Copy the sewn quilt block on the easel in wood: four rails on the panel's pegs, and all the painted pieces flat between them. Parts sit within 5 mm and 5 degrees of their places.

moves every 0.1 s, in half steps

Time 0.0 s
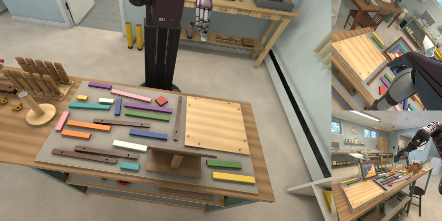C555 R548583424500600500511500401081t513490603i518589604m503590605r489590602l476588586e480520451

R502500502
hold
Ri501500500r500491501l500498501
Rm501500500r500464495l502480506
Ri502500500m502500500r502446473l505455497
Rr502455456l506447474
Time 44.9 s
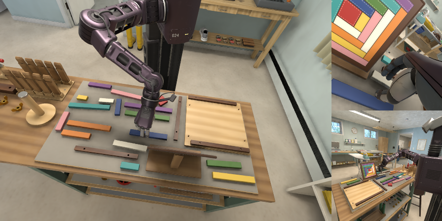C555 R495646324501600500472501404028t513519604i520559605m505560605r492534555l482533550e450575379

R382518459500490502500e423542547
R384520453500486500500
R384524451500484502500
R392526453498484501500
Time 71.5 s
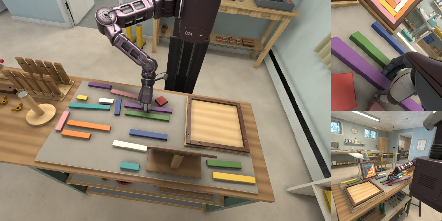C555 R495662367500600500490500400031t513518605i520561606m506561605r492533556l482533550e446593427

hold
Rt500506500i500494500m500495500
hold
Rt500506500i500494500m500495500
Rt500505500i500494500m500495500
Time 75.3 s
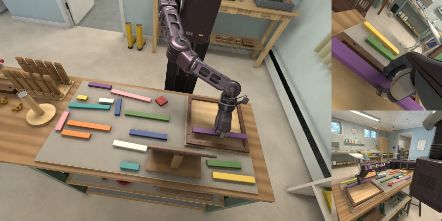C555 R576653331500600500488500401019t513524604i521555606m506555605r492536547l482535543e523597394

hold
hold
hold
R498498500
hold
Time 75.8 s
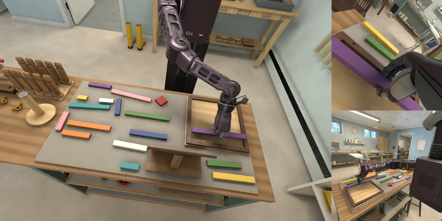C555 R575653331500600500488500401019t513524604i521555606m506555605r492536547l482535543e523597394

R498498500
hold
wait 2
R503500505
R504502507500500502500
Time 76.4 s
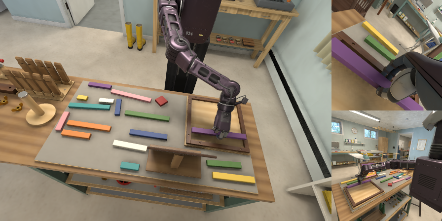C555 R575653331500600500488500401019t513524604i521555606m506555605r492536547l482535543e523597394

R504506507
R503508504
R500516502e503520504
R500522502e503528505
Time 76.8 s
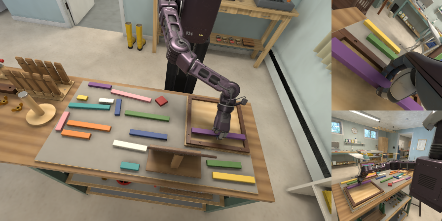C555 R576656332500600500488500401019t513524604i521555606m506555605r492536547l482535543e523599394

R500524502
R500518502t502514497i498492498m499493497
R500508502t501505499i499497499m500497499
Rt500499500i500501500m500501500
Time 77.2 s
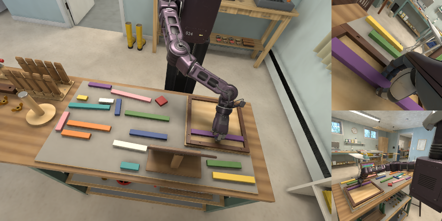C555 R576659332500600500488500401020t513523605i520555606m505555605r492536547l482535543e524602395

Rt500497500i501503500m500504500
R500500502t500496500i501505500m500506500
Rt500494500i500507500m500506500r500500503l500498502
Rt500496500i499505500m500504500r500499503l501498503
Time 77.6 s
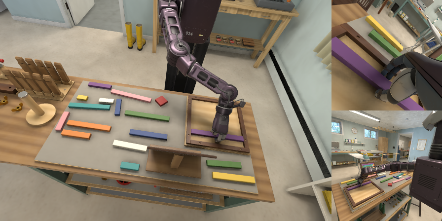C555 R576659332500600500488500401031t512518605i521561606m505561605r492535549l482534544e524603395

Rt500498500i499502500m500501500r500500504l500498505
R500498502498500500500r500500503
R501496504484500501500r500500503
R501494506470498504500l500500502e476518501
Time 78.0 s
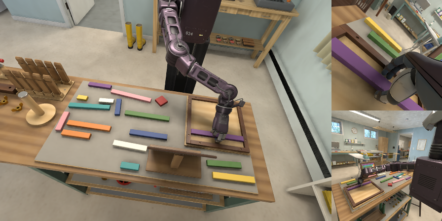C555 R575659332499600493488493401032t512517605i520562606m505562605r492535553l482533548e523603395

R500494502460498504500r500500502
R501494494460498504500e484538509
R498496482474498503500r500500501l501500501
R498498472
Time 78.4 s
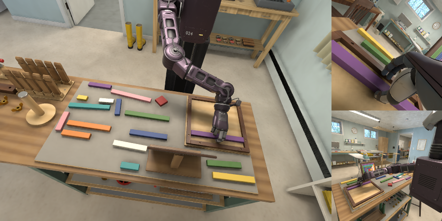C555 R575658329497596472490472404033t512517605i520562606m505562605r492535554l482533550e520608396

R497500466r500499501
R498500470
R498500480
R500498490
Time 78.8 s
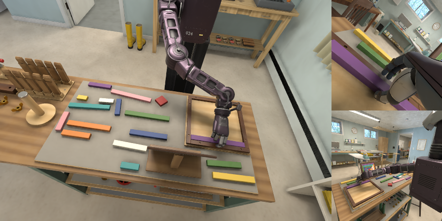C555 R575658323497596472491472404033t512516605i520562606m505561605r492534555l482533550e523608396

Rt500501500
R500498500
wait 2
R501498506t501502499
R502496512t501503499
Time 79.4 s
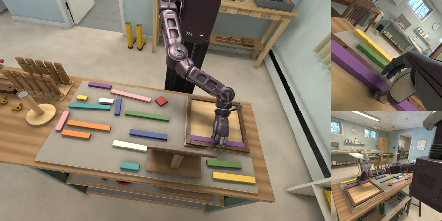C555 R575658323497596472490472404032t513517604i520562606m505561605r492534555l482533550e523608396

R502490510504500499500
R501480506512500498500t500501500
R500464500526500497500t500499501
R495454497536500497500
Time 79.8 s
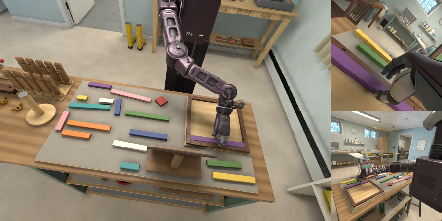C555 R574653324498599483490483402031t513518604i520562606m505561605r492534555l482533550e523605396

R475462507528500496500
R447476521514500499500
R413488534506500499500e384490491
R392492540504500499500e367474496
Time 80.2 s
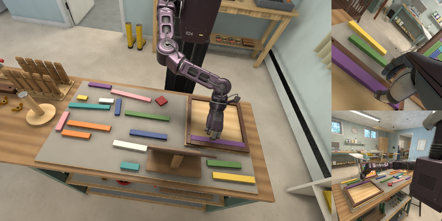C555 R563649328500600494490494401032t513517605i520562606m505561605r492534555l482533550e512601394

R381498546506500499500e362462505
R379502549506500501500e367468518
R381506548506500501500e379480528
R381506546506502501500
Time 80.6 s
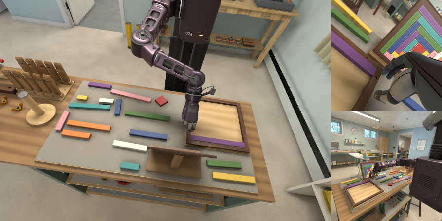C555 R539649338500600497490497401032t513517605i520562606m505561605r492534555l482533550e486596396

R381506546506502501500
R381508546506500499500
R383508548e400494563
R385510547e406490570
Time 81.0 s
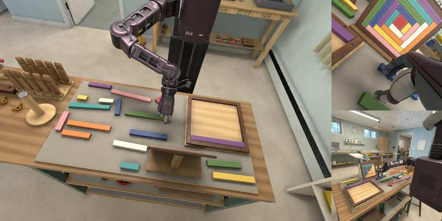C555 R515651347500600500490500401032t513517605i520562606m505561605r492534555l482533550e465595407

R391512544
R402514540
R421514532
R445512523
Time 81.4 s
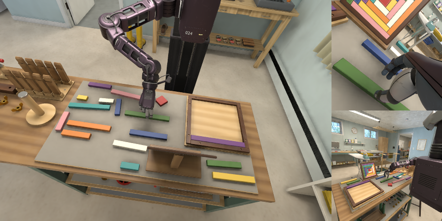C555 R497654354501600500490500401032t513517605i520562606m505561605r492534555l482533550e451595421

R472508512
hold
hold
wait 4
R504498501
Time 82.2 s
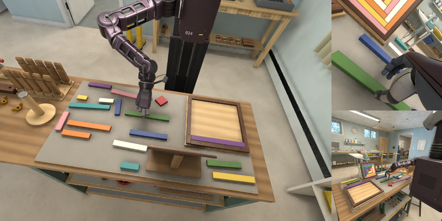C555 R494655354500600500490500401032t513517605i520562606m505561605r492534555l482533550e448595423

hold
hold
hold
R500512502500502502500
R500526500
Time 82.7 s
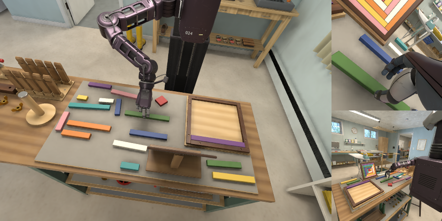C555 R495655354500600500489500401032t513517605i520562606m505561605r492534555l482533550e449595423

R500534500
R502530500
R502522502
R502514502
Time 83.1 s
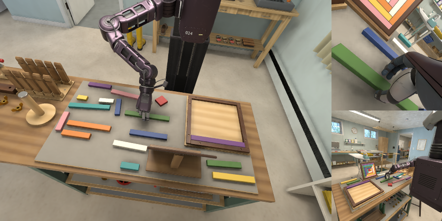C555 R495661354499600500489500401032t513517605i520562606m505561605r492534555l482533550e450598423

hold
hold
hold
Rt500506500i500494500m500495500
hold
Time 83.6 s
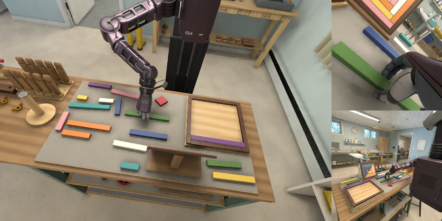C555 R495662354500600500489500401030t513518605i520561606m505561605r492534555l482533550e450599423

Rt500506500i500494500m500495500
Rt500506500i500493500m500494500
Rt500501500i500498500
Rt500505499i500497499m500498499
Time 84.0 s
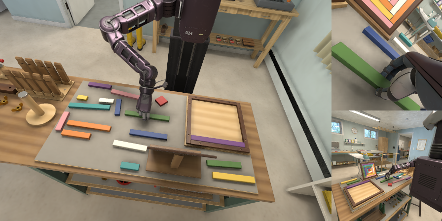C555 R495662354500600500489500401021t513522606i520555606m505555606r492534555l482533550e450599423

Rt501512496i499495498m500496498r500500499l500500499
Rt501519494i499491497m500494497r500500497l500500498
R502492502t502520493i498490497m499492496
R502476502i498489497m499491497l501500498
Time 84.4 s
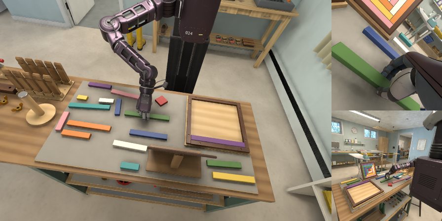C555 R494661354500600500489500401019t513524604i520555606m505555605r492534553l482533548e450599423

R504458501m499491496r500500498l501500498
R511444502r500500498
R513452502r500500498l500500498
R510472500
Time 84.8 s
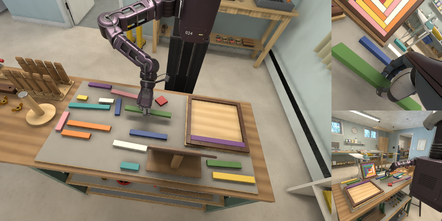C555 R496652354500600500489500401019t513524604i520555606m505555605r492534551l483533546e449595423

R504492501r500500498l500500498
hold
hold
R533492500500486500500r500501498l500501499
R565486499500472500500
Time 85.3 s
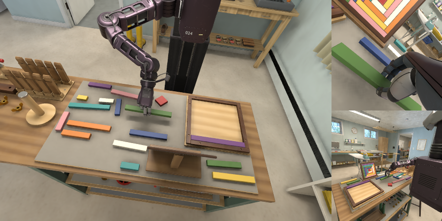C555 R497652354500600500491500400019t513524604i520555606m505555605r492534549l482533544e449595422

R602482498500456498500
R622484498500446498500e542492453
R632490498500442498500e551492447
R632494498500440498500r499501499l500501499e558494446
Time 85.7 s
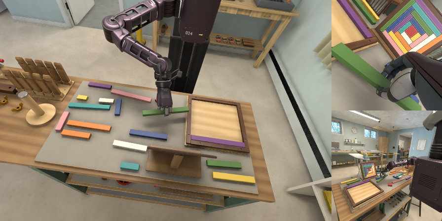C555 R519649354500600500525500403019t513524604i520555606m505555605r492535548l482534544e457593413

R634498498500440498500e567500446
R635498500502440498500e575502446
R635500500502442498500e580496449
R634500498502442498500
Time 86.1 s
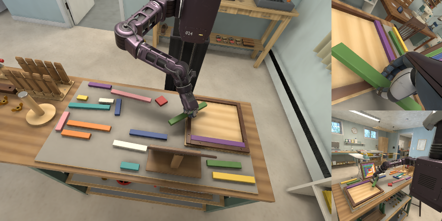C555 R546649353501600502562501421019t513524604i520555606m505555605r491536547l482535543e472593402

R632500498500442498500
R634500498500440498500
R632504498500440498500
R632506498500440500500
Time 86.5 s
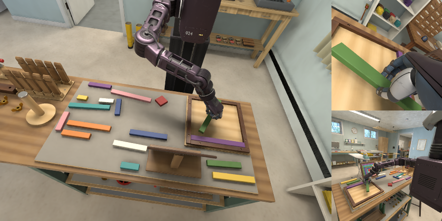C555 R571649352501600503587500451019t513524604i520555606m505555605r491536547l482535543e493595394

R628512499498444500500
R614514500498450498500
R586514501498462498500
R557512501498474500500
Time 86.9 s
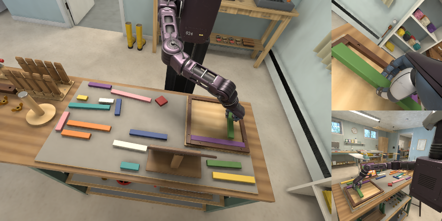C555 R594652352501600503599500484019t513524604i520555606m505555605r491536547l482535543e520601394

R529508500498486500500
R510502500
hold
hold
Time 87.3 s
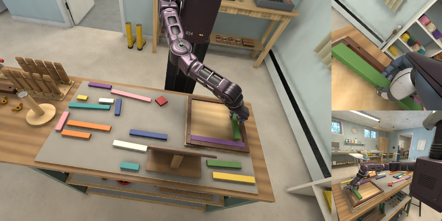C555 R598653352500600503600500490019t513524604i520555606m505555605r491536547l482535543e526602395

hold
hold
hold
R498500502
hold
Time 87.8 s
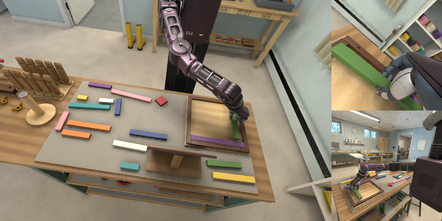C555 R598653352500600503600500490019t513524604i520555606m505555605r491536547l482535543e526602395

hold
Rt501519494i499489496m500492497
R500498502
hold
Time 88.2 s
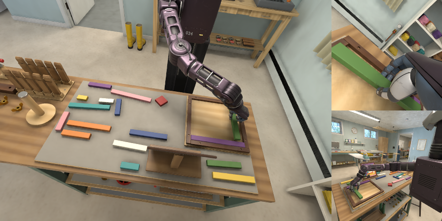C555 R597653352500600503599500490019t512524605i520554605m505555605r491536547l482535543e526602395

R500500502
R498506500
R498514500
R500522502
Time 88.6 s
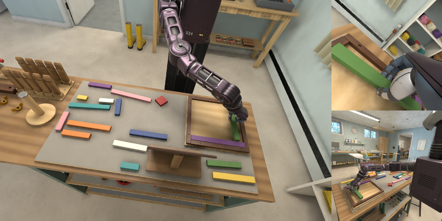C555 R597655352500600503599500490019t512524605i520554605m505555605r491536547l482535543e526603396

R501524504
R500520502
R500512502500500500500t501510498i499495499m500496499
R502506502t501500500i500500501m500499500
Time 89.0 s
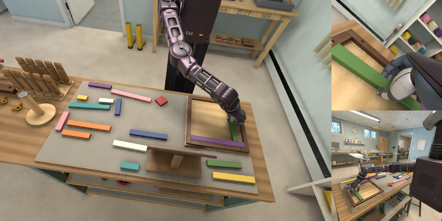C555 R597659352500600503599500490019t512523605i520555605m505555605r491536547l482535543e527605396

Rt500498500i500502500m500502500
Rt500496500i500504500m500504500
Rt500494499i500507499m500507499r500500501l500500501
Rm500505500r500499505l501498502
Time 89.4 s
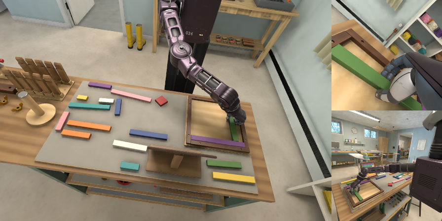C555 R597659352500600503600500490029t512518604i520560605m506560605r491536547l482535543e527605397

Rt501497500i500503500r500499504l500498504
Rl500499503
R498498502498500492500t500501500r500498503l500500502
R496496503495500476500t500501500m500499500r500498503l500501503
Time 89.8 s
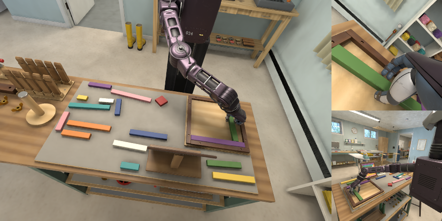C555 R597659352504600502599497490033t513517604i520561606m506562605r491534552l482533547e527606396

R498494502493502465500e440530498
R502494502492502459500r500500502
R515496501493500467500e473526507
R527498501496500480500e507512505
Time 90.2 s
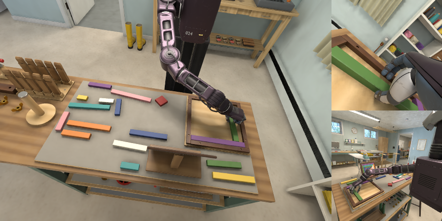C555 R599658352527596498596473490032t512517604i520561606m505561605r491533554l481534549e517612397

R536498499r500501501
R536500499
R529500500
R518500500
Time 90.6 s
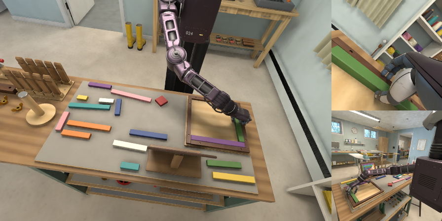C555 R606658351529596497595471490032t512517604i520561606m505561605r491534555l481534549e524612398

hold
hold
hold
R496498503
R491496504498500502500t500501500
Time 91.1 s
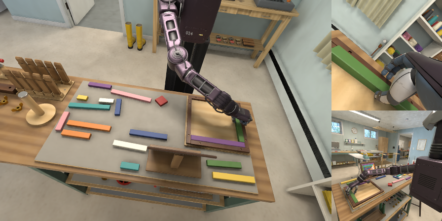C555 R606658351529596497595471490032t512516605i520561606m505561605r491534555l481534549e525612398

R492490502499500506500
R496480501501500514500
R504464501503500526500
R505454503503502534500
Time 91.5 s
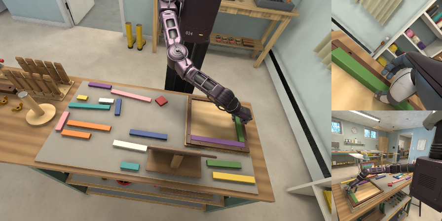C555 R604654351520598498598480490032t513517605i520561606m505561605r491534555l481534549e525607396

R485462507504508528500
R458480513503516514500
R418492520501528506500
R395492525500538502500
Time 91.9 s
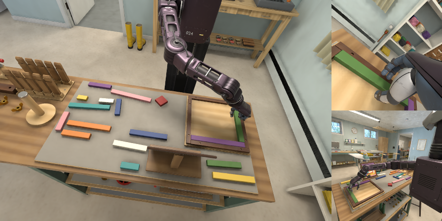C555 R597650353506600498598494480032t513517605i520561606m505561605r491534555l481534549e516598393

R380494532500544502500e353466501
R379496536502544502500e368472512
R379498536502544502500e374482525
R376500535505546503500e384488533
